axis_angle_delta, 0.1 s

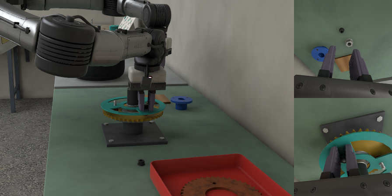R 491 -194 109, 0 7 -100, -99 -10 0, 14. L 534 45 162, 0 0 -100, -93 38 0, 30. Base. Camera 419 -1238 418, 7 96 -27, 100 -6 3

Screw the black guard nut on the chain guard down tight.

right position: -0.6 0.1 0.0; rotation: 0.00 0.00 -1.00 25.5; gripper: 2.9
left position: 0.0 0.0 0.0
base: 0.0 0.0 0.0
